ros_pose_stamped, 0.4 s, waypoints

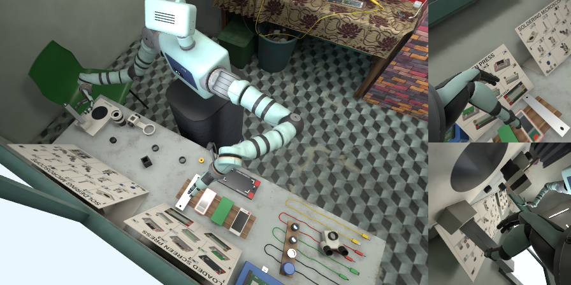R 556 -370 124, 92 39 2, -39 92 -2, 50, tips 13 9 105, 18 72 106, 3 72 106. L 404 435 279, 6 -31 -95, -99 -10 -3, 81, tips 13 10 103, 18 -89 104, 3 -90 105. Base. Camera 528 712 1159, -29 -37 -89, -72 69 -5
right_pose: {position: {x: 0.5563, y: -0.3699, z: 0.1239}, orientation: {x: -0.144, y: 0.684, z: 0.134, w: 0.703}}
right_gripper: {position: 0.0498}
right_thumb: {thumb_x: 0.0129, thumb_y: 0.0092, thumb_z: 0.1045}
right_index: {index_x: 0.0178, index_y: 0.0716, index_z: 0.1056}
right_middle: {middle_x: 0.0034, middle_y: 0.0716, middle_z: 0.1057}
left_pose: {position: {x: 0.4041, y: 0.4349, z: 0.2788}, orientation: {x: 0.730, y: -0.665, z: 0.127, w: 0.097}}
left_gripper: {position: 0.0806}
left_thumb: {thumb_x: 0.0127, thumb_y: 0.0103, thumb_z: 0.1033}
left_index: {index_x: 0.0178, index_y: -0.0890, index_z: 0.1043}
left_middle: {middle_x: 0.0034, middle_y: -0.0895, middle_z: 0.1052}
base: {forward: 0.0000, left: 0.0000, turn_left: 0.000}

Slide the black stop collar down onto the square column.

right_pose: {position: {x: 0.5229, y: -0.3657, z: 0.1876}, orientation: {x: -0.158, y: 0.726, z: 0.138, w: 0.655}}
right_gripper: {position: 0.0564}
right_thumb: {thumb_x: 0.0130, thumb_y: 0.0048, thumb_z: 0.1042}
right_index: {index_x: 0.0178, index_y: 0.0743, index_z: 0.1057}
right_middle: {middle_x: 0.0034, middle_y: 0.0742, middle_z: 0.1054}
left_pose: {position: {x: 0.4039, y: 0.4347, z: 0.2791}, orientation: {x: 0.730, y: -0.665, z: 0.127, w: 0.097}}
